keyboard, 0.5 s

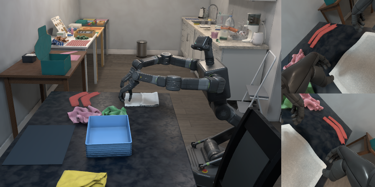R -91 826 2159, 8 100 1, -96 7 -28, 28, tips 15 25 124, 21 69 125, 4 69 125, -12 69 122, -28 71 109. L -87 825 1938, 7 100 1, 97 -7 -24, 28, tips 15 -25 125, 21 -69 125, 4 -69 125, -12 -69 122, -27 -71 110. Base. Camera 1632, 1 37 93, 100 -2 0

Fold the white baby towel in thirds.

R> a1 f9 w2 L> d1 f9 s2
